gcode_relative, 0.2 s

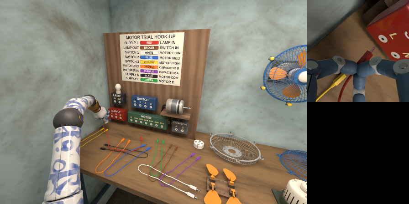R 663 359 79, 60 8 -79, 32 -94 15, 1, tips 0 -9 133, 6 3 131, -7 7 134. Base. Camera -66 -306 547, 88 35 -33, 37 -93 2

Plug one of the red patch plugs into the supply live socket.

G91 G1 X0.0 Y0.0 Z0.0 A0.0 B0.0 C0.0 S0.0
